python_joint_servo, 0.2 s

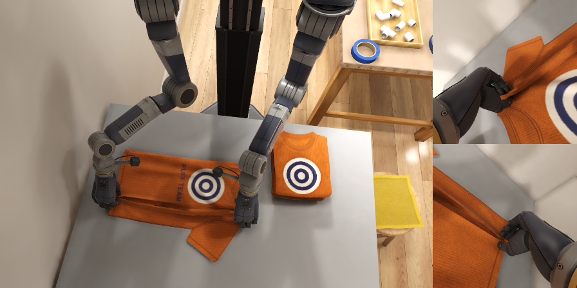R joints -16 21 58 77 9 -61 -48, 511 -351 796, 0 0 -100, 100 0 0, 12, tips 15 30 125, 21 56 126, 4 59 125, -13 60 122, -28 64 109. L joints -20 11 -1 80 -14 -56 25, 512 75 796, 0 -1 -100, -100 0 0, 14, tips 15 -30 124, 21 -58 125, 4 -60 125, -13 -61 121, -28 -61 109. Torso joints 654. Base. Camera 716 38 1890, -38 -6 -92, -13 99 -1
right.servo_j([-0.274, 0.371, 1.017, 1.345, 0.149, -1.070, -0.833])
right.gripper.move(0.012)
right.move_thumb(0.015, 0.030, 0.125)
right.move_index(0.021, 0.056, 0.126)
right.move_middle(0.004, 0.059, 0.125)
right.move_ring(-0.013, 0.060, 0.122)
right.move_little(-0.028, 0.064, 0.109)
left.servo_j([-0.349, 0.195, -0.009, 1.397, -0.249, -0.985, 0.432])
left.gripper.move(0.014)
left.move_thumb(0.015, -0.030, 0.124)
left.move_index(0.021, -0.058, 0.125)
left.move_middle(0.004, -0.060, 0.125)
left.move_ring(-0.013, -0.061, 0.121)
left.move_little(-0.028, -0.061, 0.109)
torso.move(0.654)
base.move(0.000, 0.000, 0.000)

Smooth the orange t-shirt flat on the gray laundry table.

right.servo_j([-0.276, 0.362, 1.019, 1.344, 0.155, -1.067, -0.834])
right.gripper.move(0.000)
right.move_thumb(0.015, 0.037, 0.124)
right.move_index(0.021, 0.049, 0.125)
right.move_middle(0.004, 0.054, 0.125)
right.move_ring(-0.013, 0.055, 0.122)
right.move_little(-0.028, 0.059, 0.109)
left.servo_j([-0.352, 0.188, -0.010, 1.394, -0.252, -0.984, 0.438])
left.gripper.move(0.005)
left.move_thumb(0.015, -0.035, 0.124)
left.move_index(0.021, -0.053, 0.125)
left.move_middle(0.004, -0.055, 0.125)
left.move_ring(-0.013, -0.056, 0.121)
left.move_little(-0.028, -0.055, 0.109)
